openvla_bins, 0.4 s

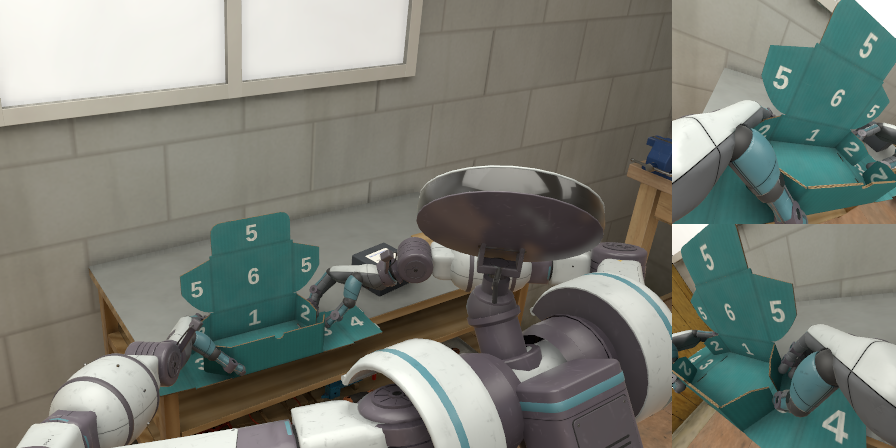R -34 210 1654, -57 82 -12, -67 -37 64, 33, tips 20 31 153, 30 84 154, 6 85 154. L -242 264 1536, 65 34 68, 53 43 -73, 119, tips 19 25 145, 29 -139 147, 6 -131 154. Base. Camera 1784, 5 -89 -45

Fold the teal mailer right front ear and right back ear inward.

118 130 121 126 168 149 74 128 128 128 128 129 129 128 128 128 128 128 128 128 128 128 255 128 128 128 128 128 128 128 128 128 128 128 128
